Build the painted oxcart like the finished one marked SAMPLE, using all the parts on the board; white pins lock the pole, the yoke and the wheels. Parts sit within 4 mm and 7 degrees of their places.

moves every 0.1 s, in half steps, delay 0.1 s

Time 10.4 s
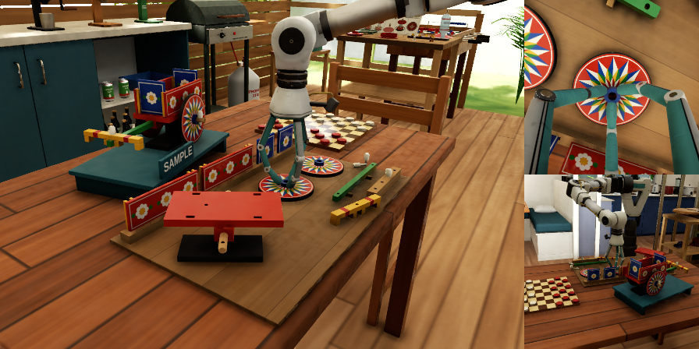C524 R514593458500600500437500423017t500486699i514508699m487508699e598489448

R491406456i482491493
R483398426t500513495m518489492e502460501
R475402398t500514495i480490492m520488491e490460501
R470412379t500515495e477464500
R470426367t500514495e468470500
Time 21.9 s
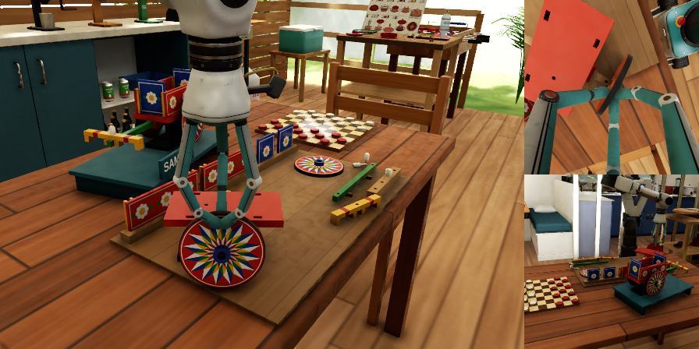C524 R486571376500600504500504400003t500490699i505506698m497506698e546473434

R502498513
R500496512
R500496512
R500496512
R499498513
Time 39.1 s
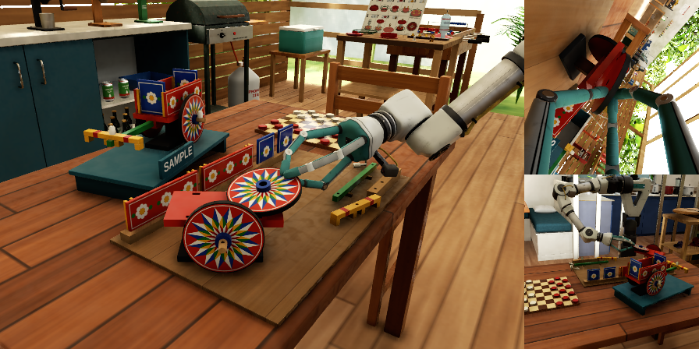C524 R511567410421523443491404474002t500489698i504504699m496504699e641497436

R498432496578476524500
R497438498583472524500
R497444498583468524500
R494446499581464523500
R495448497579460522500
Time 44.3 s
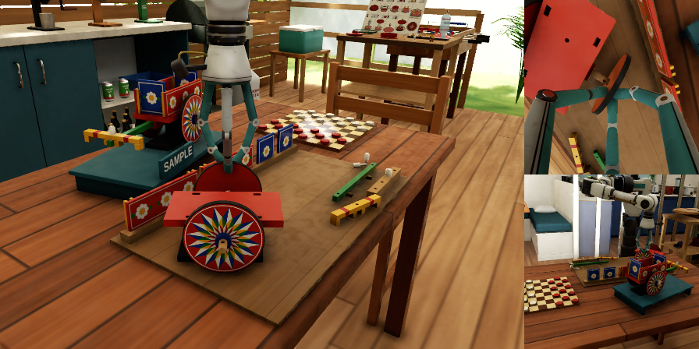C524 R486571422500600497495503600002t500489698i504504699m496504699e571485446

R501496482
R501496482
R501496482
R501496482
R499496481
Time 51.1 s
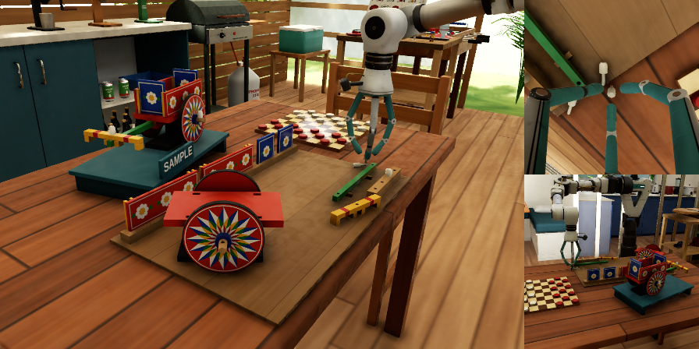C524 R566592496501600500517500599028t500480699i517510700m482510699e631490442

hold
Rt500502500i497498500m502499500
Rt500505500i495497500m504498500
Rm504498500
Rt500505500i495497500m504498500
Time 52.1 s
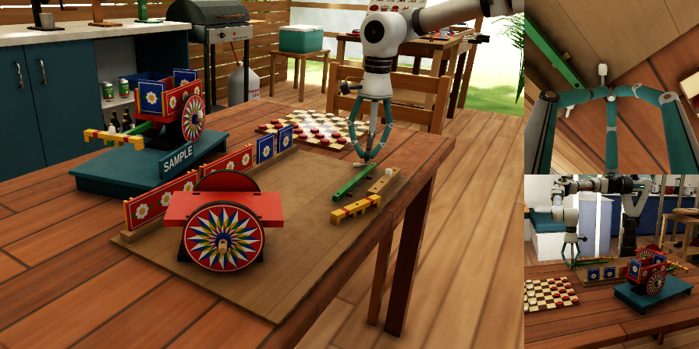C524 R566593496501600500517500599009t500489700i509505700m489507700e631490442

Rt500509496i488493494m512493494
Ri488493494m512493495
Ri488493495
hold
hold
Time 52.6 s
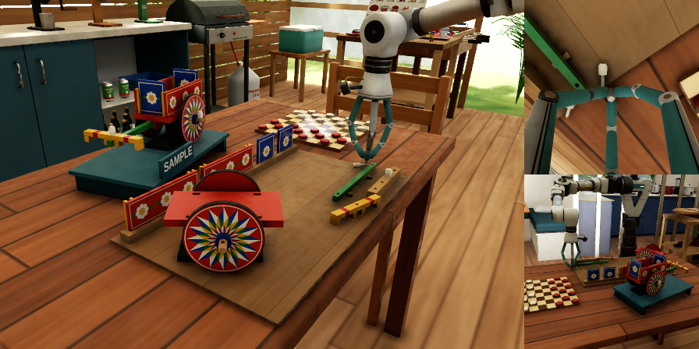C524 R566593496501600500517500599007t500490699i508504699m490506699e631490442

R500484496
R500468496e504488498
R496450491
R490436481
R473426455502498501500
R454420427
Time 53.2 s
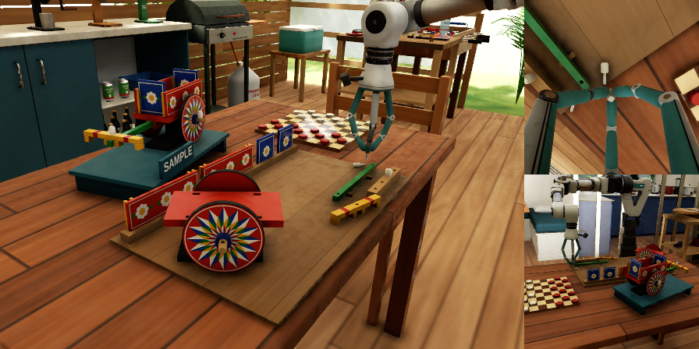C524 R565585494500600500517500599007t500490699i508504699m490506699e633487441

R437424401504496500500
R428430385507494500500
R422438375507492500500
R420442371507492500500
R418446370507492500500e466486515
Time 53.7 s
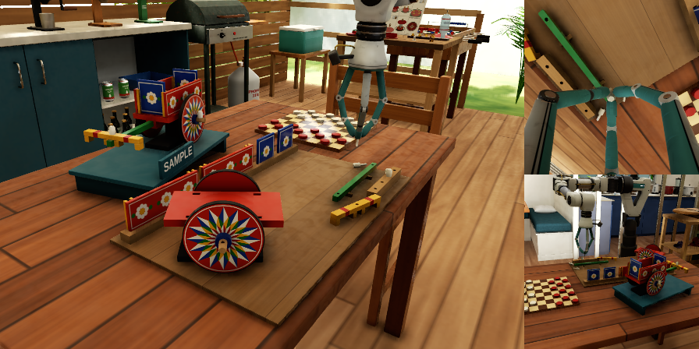C524 R551571474500600505513495599007t500490699i508504699m490506699e634485441

R416450369507492500500e450482519
R419450368507492500500
R419450368507492500500
R419450368507492500500
R418450370510492499500
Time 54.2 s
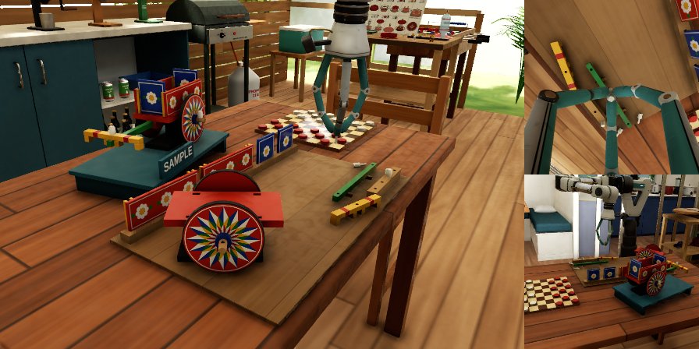C524 R534561447500599511507489599007t500490699i508504699m490506699e620481445

R416450369510492499500e384472521
R419450368509492501500e375468513
R419450368507492500500e369466508
R419450368507492500500e360464498
R419452368507492500500
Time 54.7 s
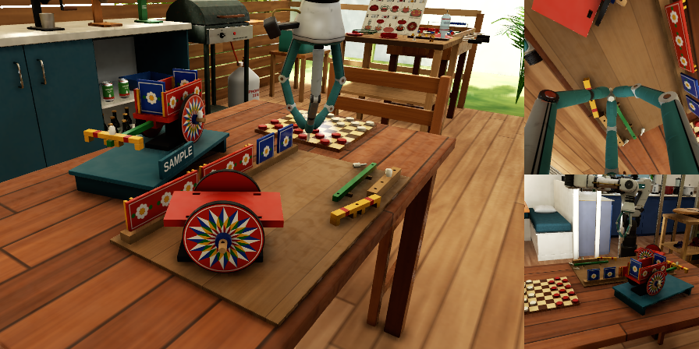C524 R517551421499598518502482598007t500490699i508504699m490506699e593474448

R419454368505494499500i488494495m511493496
R417460367505496499500
R416470369e349474455
R417496372e353484443
R421526376
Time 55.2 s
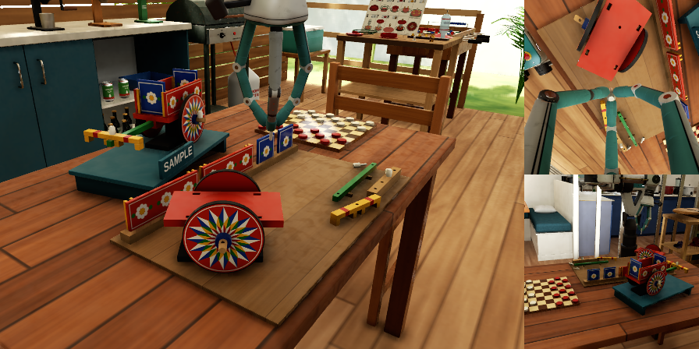C524 R499543395500598522498478598007t500490698i508505699m490506699e559468440

R432568397
R447602419
R467620449
R482618471499498502500
R492594486
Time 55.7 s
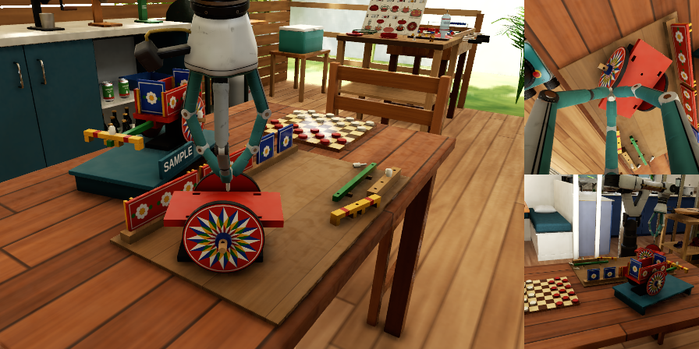C524 R487560378500598522498478598007t500490698i508505699m490506699e540478431

R497566494
R499536497
hold
hold
hold
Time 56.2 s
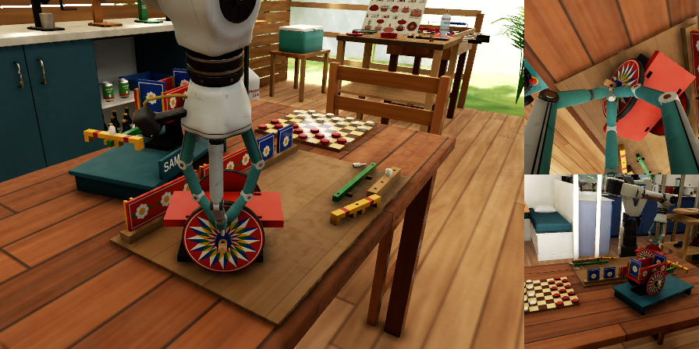C524 R487571377499598522497478598007t500490698i508505699m490506699e539483431

hold
R499500497
R500504500
R499510502
R499512502
R500512500
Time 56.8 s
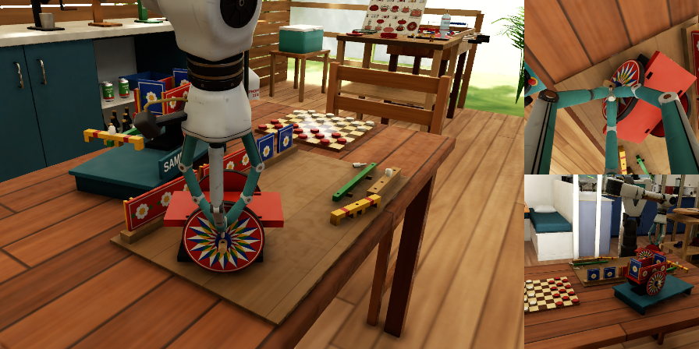C524 R487573377499598522497478598007t500490698i508505699m490506699e539484431

R501510498
R501508498
R499510497
R498512499
R501510498
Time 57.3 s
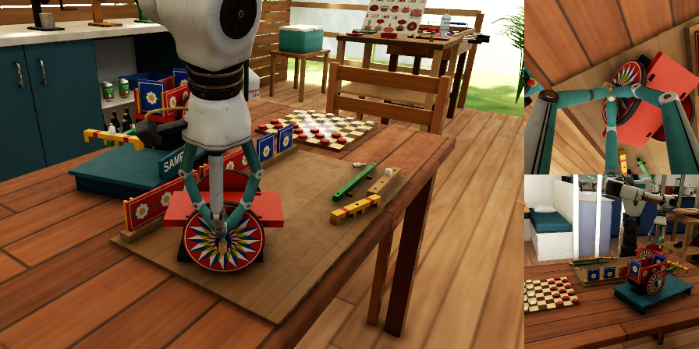C524 R486575377499598522497478598007t500490698i508505699m490506699e539485431

R501506498
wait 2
Rt500506498i490495496m510494496
Rt500502500i496498499m504498499
Rt500499500i501500500m499500500
Rt500499500i501501500m499501500
Rt500498500i501501500m499501500
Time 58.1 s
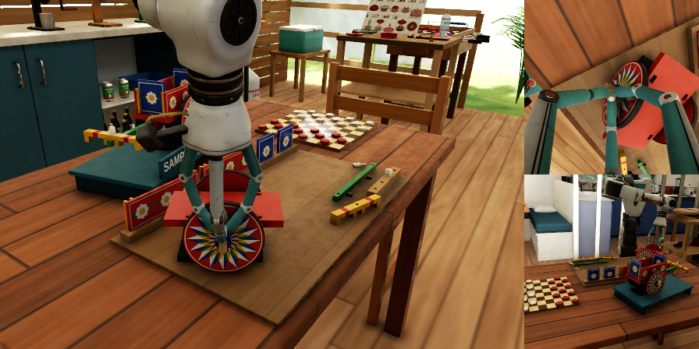C524 R487576378499598522497478598010t500489699i509505699m489507699e539486431

Rt500498500i502501500m498501500
Rt500498500
Ri503502500
R499496497t500498500i503501500
R495492488
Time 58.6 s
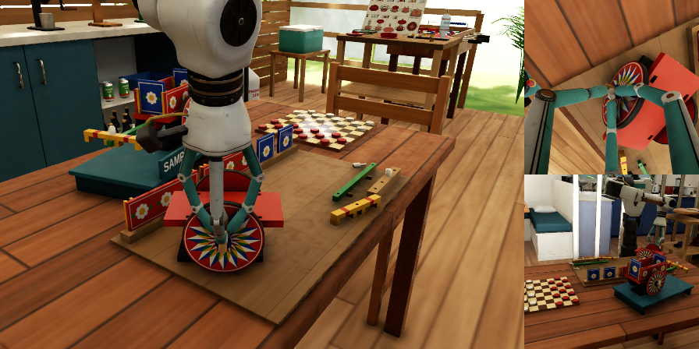C524 R487576378499598522497478598016t500486699i512507699m486508699e539486431

R491488476
R487484467t500499501
R486482464
R490486473
hold
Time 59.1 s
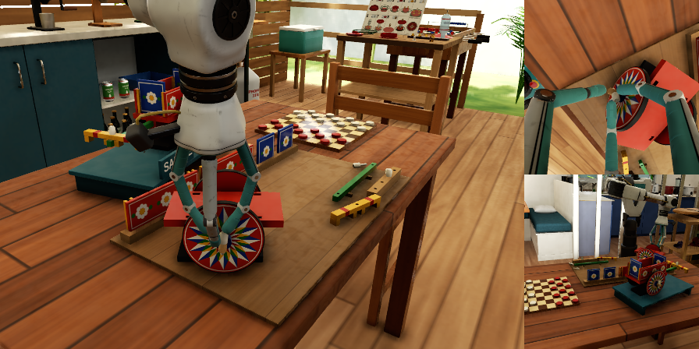C524 R484574373499598522497478598018t500484700i513508700m486508699e535485427

R500496493
hold
hold
R501486498500502500500t500495500i504503500m496502500
R503472499500504500500t500493500i507504500m493504500
R508444507499512502500t500494500
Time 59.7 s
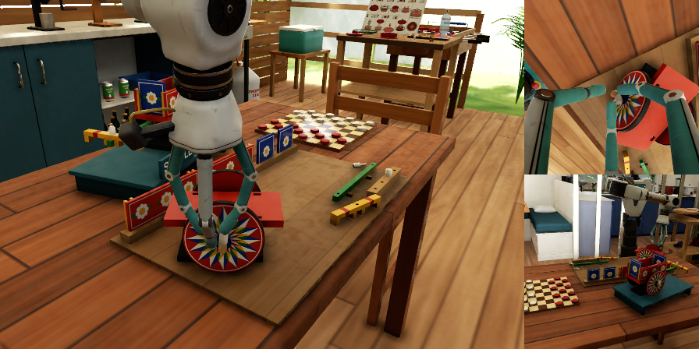C524 R484573372499598522498478598024t500481700i516509700m484509699e535484427

R515424518498520503500m497502500
R533412542498536508500
R553416568496552511500
R573440593493566512500e626472570
R585466609493574512500
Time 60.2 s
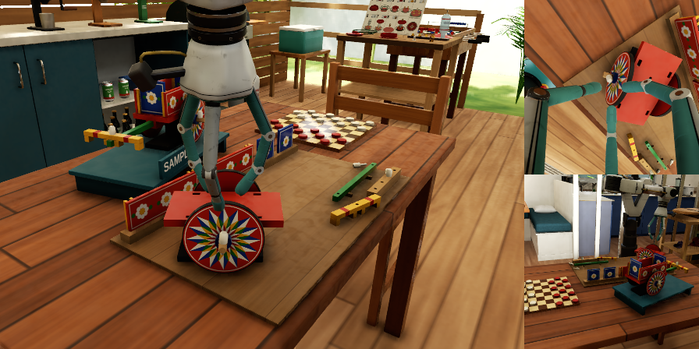C524 R490558380499598520521481596034t500477700i520512700m480512699e549476436

R590494616493578512500
R592514617493580512500
R592526617493580512500
R592530617492580509500
R593532616493580508500
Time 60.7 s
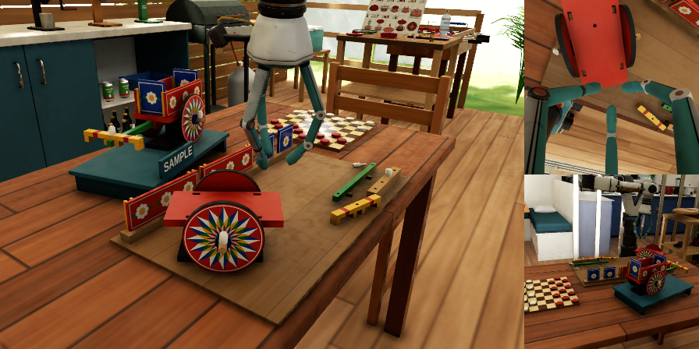C524 R509559404499599514570491571034t500477700i520512700m480512699e583480448

R590532616493580508500
R590534616493580508500e656520493
R590534616493580508500e648512483
R593534616494580506500
R592532617494578506500
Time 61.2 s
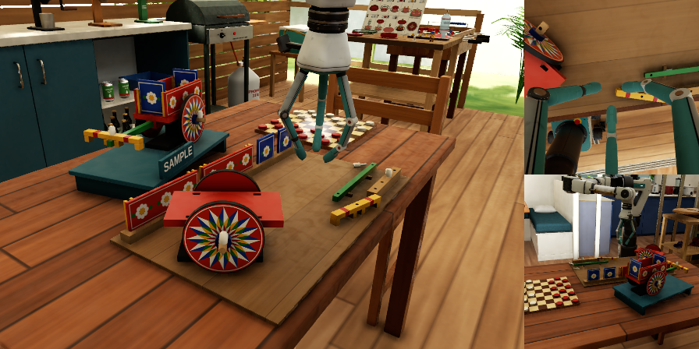C524 R527566428500600508598499521034t500477700i520512700m480512699e615484447

R592534617494578503500
R592536617494580503500
R589540614495578501500
R587546610495572501500
R575550594497556501500
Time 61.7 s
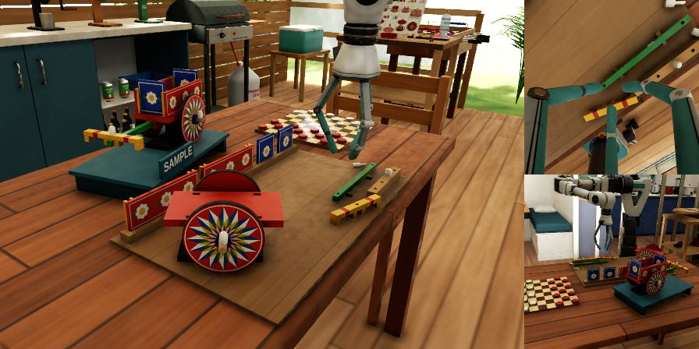C524 R546574452500600502594501465034t500477700i520512700m480512699e634486440

R564552578497540501500
R544546553500524500500
R526536531500514500500
R513522514
hold
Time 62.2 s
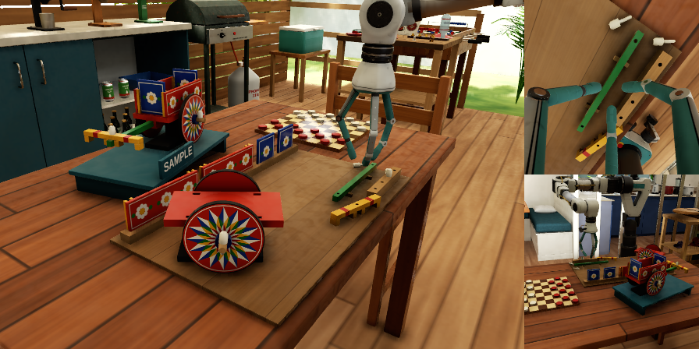C524 R556584466500600500583500444034t500477700i520512700m480512699e638488439

hold
hold
hold
R499510497
R499524497
R499540497
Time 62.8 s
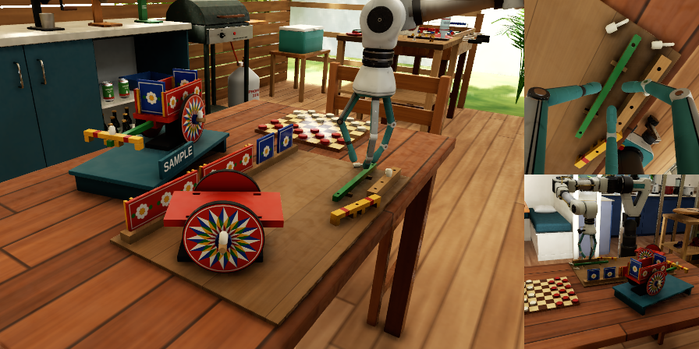C524 R557586467500600500582500443034t500477700i520512700m480512699e638488439

R499546497
R501542498
R499532497
R501518498
hold
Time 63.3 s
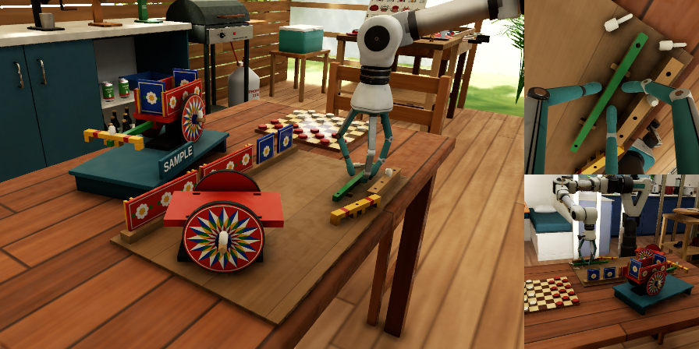C524 R557594467500600500583500444034t500477700i520512700m480512699e636490440

hold
Rt500504500i497499500m502499500
Rt500506500i495497500m504498500
Rt500506500m504498500
Rt500506500i496497500m504498500
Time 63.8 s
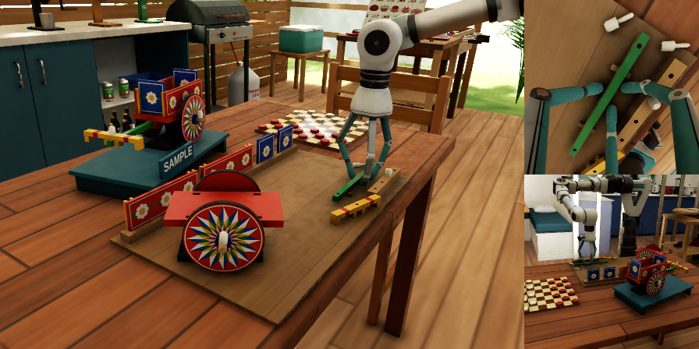C524 R557595467500600500583500444026t500482700i517510700m482510699e636490440

Rt500506500i496497500m504497500
Rt500506500i495498500m504497500
Rt500501500i500500499m504497500
R499498497t500500499i501500500m505497500
Rm505496500
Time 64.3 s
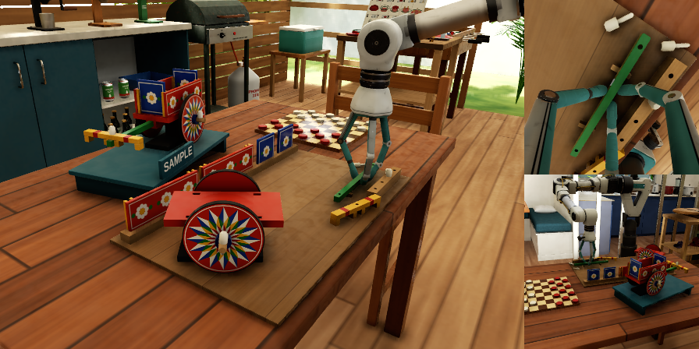C524 R557595467500600500583500444017t500486701i513509699m487508700e636490440

Rt500503499i500499500m501498499
Rt500510497i492495497m507495496
Rt500516495i484490494m514491493
Rt500519493i481487492m519487491
Rt500519493i488488494m514486493
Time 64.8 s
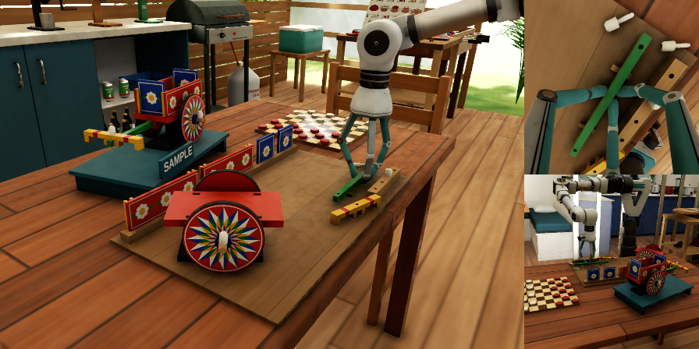C524 R557595467500600500583500443008t500487699i506507698m495507697e636490440

Rt500518493i488489493m513488493
hold
Ri488489494
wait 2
R499484497m512487494
R496470495
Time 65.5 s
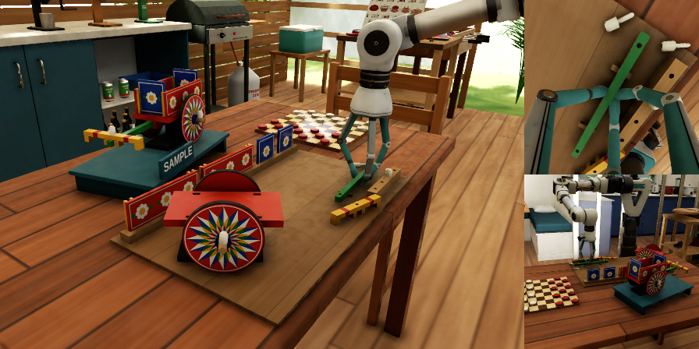C524 R557595467500600500583500444007t500488699i505507697m496507697e636490440

R474456485500496500500e490488506
R447450472499488502500
R412446456500474504500
R388442445501460505500i489488494m512486493
R374440439504442509500
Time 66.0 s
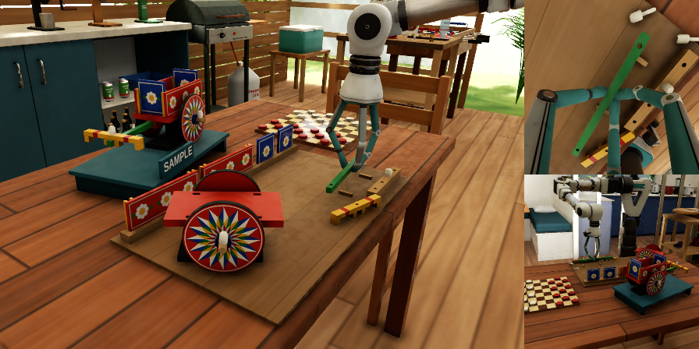C524 R545586461498600500589502454006t500488699i506507697m496507697e630488442

R367438435505430512500
R365438434506422513500e420490523
R364438431506418513500e412488521
R364438431509416512500e404486519
R364440431511416513500e401484515
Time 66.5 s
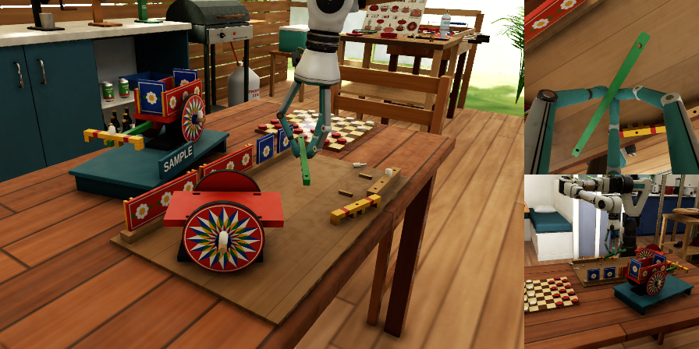C524 R516573448490599501599510506006t500488699i506507697m496507697e611486447

R365440434514418512500m511485493e397486510
R365440434514418512500
R363438433515418513500
R364440431516418512500
R364440431518418513500
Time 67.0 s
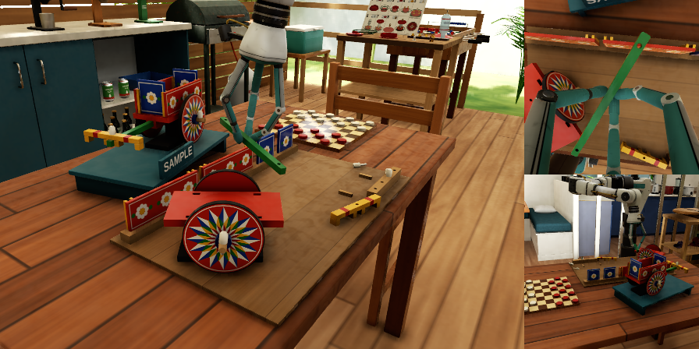C524 R490562436481598502581514557006t500487699i506507697m496507697e593484449

R363440433521420512500
R365440434521424512500e388476477
R365440434521432512500
R364442431516446509500
R362448430512462507500
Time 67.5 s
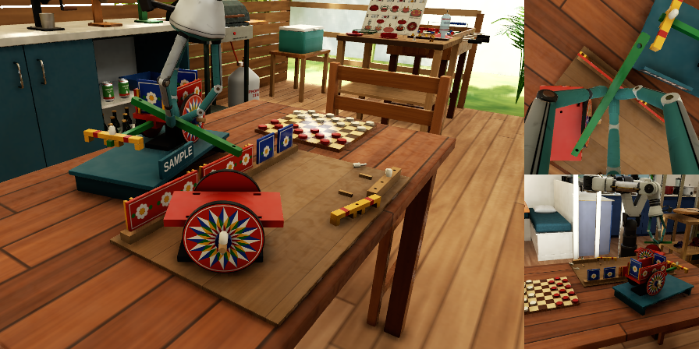C524 R458550422472596503535507593006t500487699i506507697m496507697e564478443

R361470429507478504500i490487494m511484493
R368500429
R392550436
R421592448
R460618465
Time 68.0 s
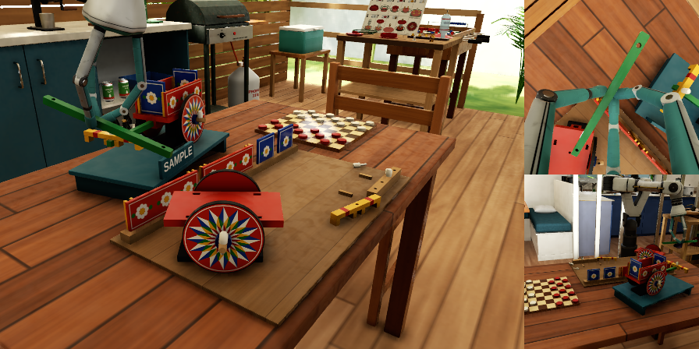C524 R433553409471596503526505597006t500487699i506506697m496506697e540481431

R489622480
R504598489
R508570493
R506538497m510484493
hold
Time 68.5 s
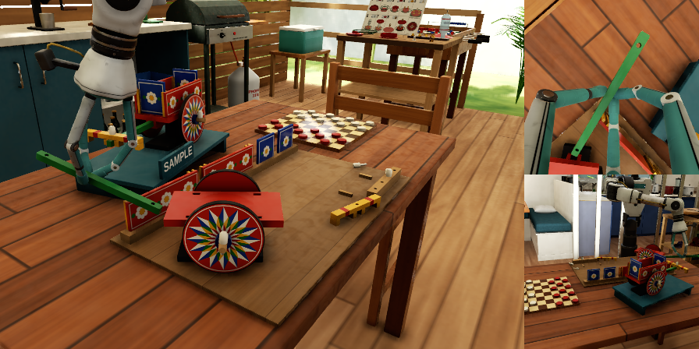C524 R432572407470595503526505596006t500487699i506506697m496506697e538490430

hold
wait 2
R502498497
R505498499
R510498499498502499500
R512498500
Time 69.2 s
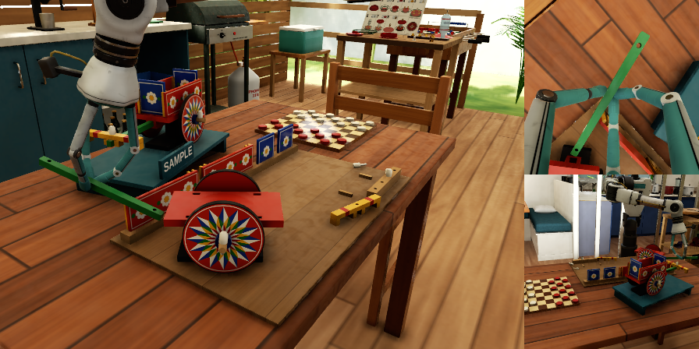C524 R432573407470595503526505596006t500487699i506506697m496506697e539491430

R513498498
R511498497i491488495m509484494
R510498499
hold
R503496499
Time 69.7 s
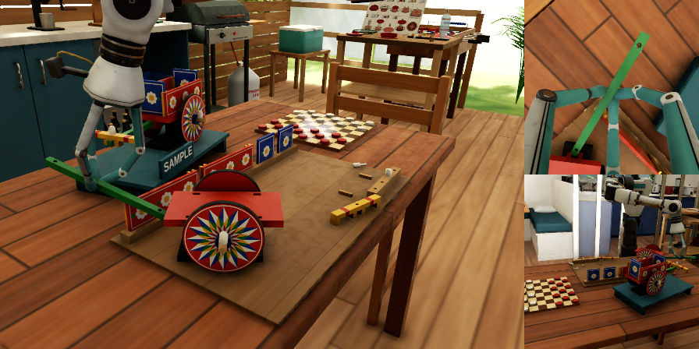C524 R435573407470595503527506596006t500487699i506506697m496506697e541491431

hold
R500494500
R500492500
R501492503
R501492503
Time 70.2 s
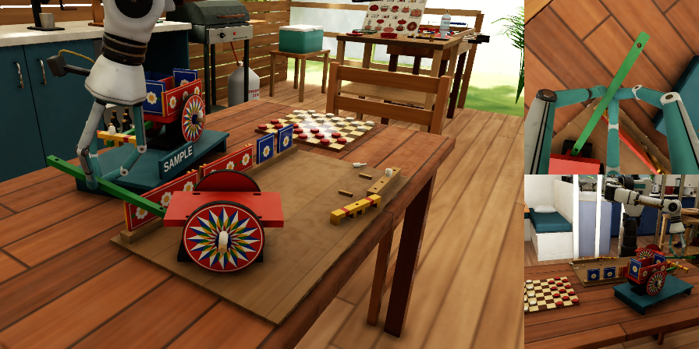C524 R435572407470595503527506596006t500487699i506506697m496506697e541491432

R500496500499498497500
R498500496499496495500
R496504491500494493500i487490494m514489493
R494506490498492492500
R495508488499490490500
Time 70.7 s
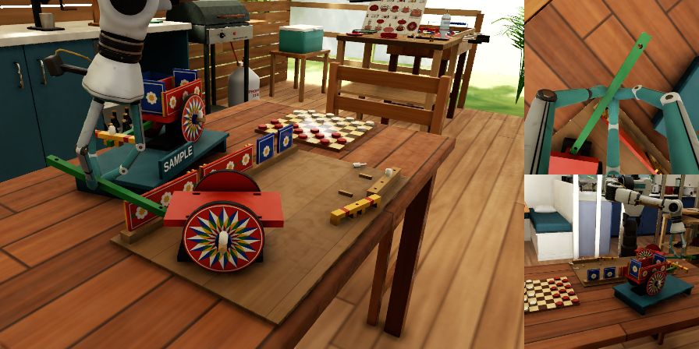C524 R434573407474596501524506597006t500487699i505506697m496506697e539491430

R495508488499490490500
R494508487499490490500
R495508488499490490500
R496508486499490490500
R495508488499490490500
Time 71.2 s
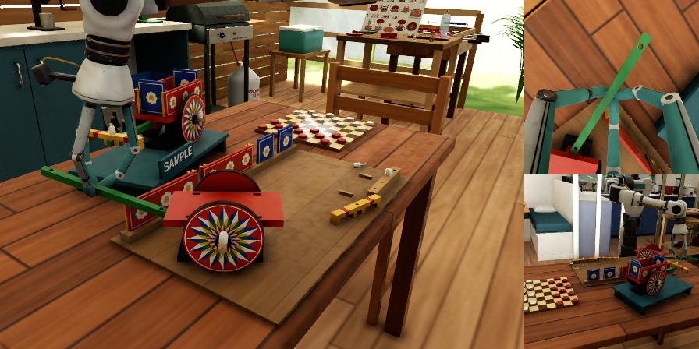C524 R434575405481598498518505598006t500487699i505506697m496506697e534492426

R496508486499490490500
R496508486499490490500
R498508487501490491500
R498508487501490491500
R497508489501492491500
